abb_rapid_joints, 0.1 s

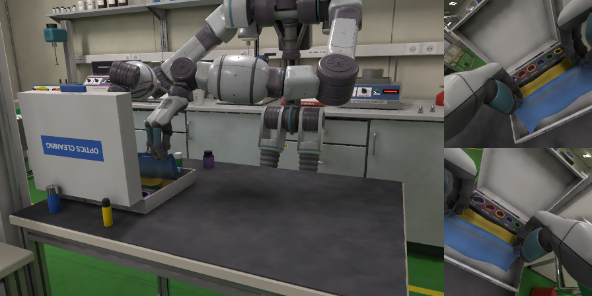R joints 26 50 -19 106 37 -67 27, 661 -393 106, 0 0 -100, 100 -1 0, 0, tips 22 53 151, 30 72 154, 6 67 152. L joints 67 8 -78 91 20 -87 76, 660 -205 105, 0 0 -100, -100 1 0, 0, tips 22 -52 151, 29 -70 154, 6 -68 152. Torso joints 552. Base. Camera 1510 387 377, -88 -41 -25, -42 91 -3
T_ROB_R: MoveAbsJ [26.3,50.3,-19.2,106.2,36.7,-66.9,27.4], vmax, fine, tool0;
T_ROB_R: g_MoveTo 0.0;
T_ROB_R: Set_thumb [22.3,52.9,151.3];
T_ROB_R: Set_index [29.9,71.5,153.8];
T_ROB_R: Set_middle [5.8,66.7,152.0];
T_ROB_L: MoveAbsJ [66.8,7.9,-78.3,90.6,20.3,-86.6,76.0], vmax, fine, tool0;
T_ROB_L: g_MoveTo 0.0;
T_ROB_L: Set_thumb [22.3,-51.7,151.2];
T_ROB_L: Set_index [29.3,-70.4,153.8];
T_ROB_L: Set_middle [5.8,-67.7,152.1];
Set_torso [551.6];
Set_base [0.0,0.0,0.0];

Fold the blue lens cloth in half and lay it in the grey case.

T_ROB_R: MoveAbsJ [27.4,49.2,-19.9,104.2,36.1,-66.1,26.5], vmax, fine, tool0;
T_ROB_R: Set_thumb [24.2,72.2,143.2];
T_ROB_R: Set_index [29.3,57.4,148.6];
T_ROB_R: Set_middle [6.1,63.6,150.6];
T_ROB_L: MoveAbsJ [66.7,7.6,-78.1,88.7,20.1,-84.9,75.4], vmax, fine, tool0;
T_ROB_L: Set_thumb [23.9,-70.8,143.2];
T_ROB_L: Set_index [29.3,-55.8,148.4];
T_ROB_L: Set_middle [6.1,-65.3,151.1];
